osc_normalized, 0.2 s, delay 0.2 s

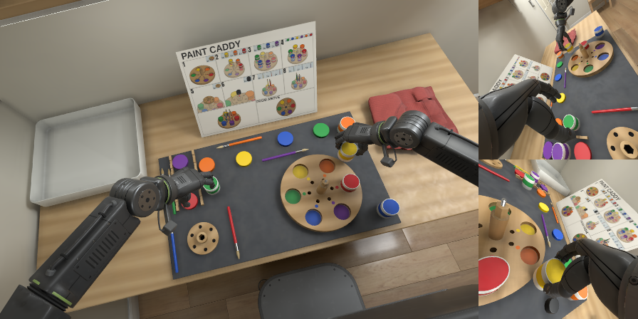R 498 -175 94, -1 0 -100, 69 73 0, 41, tips 13 11 105, 20 65 105, 5 65 105, -8 33 49, -18 33 44. L 432 270 212, 0 0 -100, -50 87 0, 61, tips 13 -2 105, 20 -76 105, 6 -76 105, -8 -34 56, -18 -33 50. Base. Camera 195 154 894, 40 0 -91, -22 -97 -9

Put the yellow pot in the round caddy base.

[-0.068, 0.266, 0.017, -0.003, 0.000, -0.051, 0.34, 0.000, 0.000, 0.000, 0.000, 0.000, 0.000, 0.000, 0.000, 0.000, 0.000, 0.000, 0.000, 0.000, 0.000, 0.000, -0.002, 0.002, 0.000, 0.000, 0.000, 0.000, -0.53, 0.000, 0.000, 0.000, 0.000, 0.000, 0.000, 0.000, 0.000, 0.000, 0.000, 0.000, 0.000, 0.000, 0.000, 0.000, 0.000, 0.000, 0.000]
